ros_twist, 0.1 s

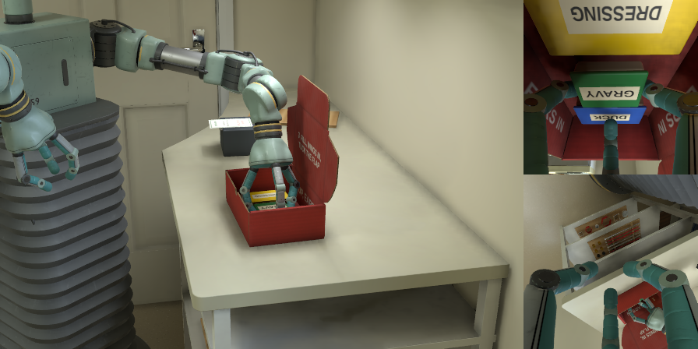R 429 -217 169, -1 43 -90, -3 90 43, 35, tips 0 -26 146, 22 13 146, -22 12 146. L 652 152 33, 31 -23 -92, 15 97 -20, 65, tips 0 44 147, 38 -25 147, -29 -16 145. Base. Camera 1481 -909 641, -59 72 -37, 78 63 0

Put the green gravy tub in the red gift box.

right_twist: {linear: {x: 0.000, y: 0.000, z: 0.000}, angular: {x: 0.00, y: 0.00, z: 0.00}}
right_gripper: {position: 0.035}
right_thumb: {thumb_x: 0.000, thumb_y: 0.000, thumb_z: 0.000}
right_index: {index_x: 0.000, index_y: 0.000, index_z: 0.000}
right_middle: {middle_x: 0.000, middle_y: 0.000, middle_z: 0.000}
left_twist: {linear: {x: 0.000, y: 0.000, z: 0.000}, angular: {x: 0.00, y: 0.00, z: 0.00}}
left_gripper: {position: 0.053}
left_thumb: {thumb_x: 0.000, thumb_y: 0.000, thumb_z: 0.000}
left_index: {index_x: 0.005, index_y: -0.010, index_z: 0.000}
left_middle: {middle_x: -0.010, middle_y: -0.005, middle_z: 0.001}
cmd_vel: {linear: {x: 0.000, y: 0.000}, angular: {z: 0.00}}
